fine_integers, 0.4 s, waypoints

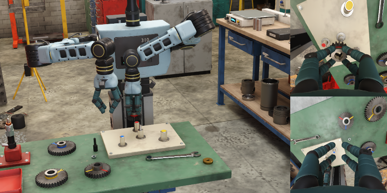R 480 -193 225, 0 0 -100, -28 -96 0, 14, tips 19 -15 131, 19 15 131, -19 15 131, -19 -15 131. L 312 -64 133, 1 0 -100, 95 -32 1, 13, tips 19 15 129, 19 -15 130, -19 -15 130, -19 16 130. Base. Camera 1954 -373 796, -92 20 -34, 23 97 -4
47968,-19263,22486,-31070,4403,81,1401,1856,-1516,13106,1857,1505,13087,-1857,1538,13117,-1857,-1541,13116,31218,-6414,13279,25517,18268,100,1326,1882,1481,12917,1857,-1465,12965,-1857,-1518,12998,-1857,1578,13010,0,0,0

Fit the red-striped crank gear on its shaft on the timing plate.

47911,-19215,22556,-31068,4402,73,1437,1851,-1537,13112,1857,1540,13098,-1857,1596,13110,-1857,-1548,13143,25773,-4572,10273,25244,18772,6,0,1805,426,12521,1857,452,12079,-1857,439,12117,-1857,-483,12036,-14,-3,1
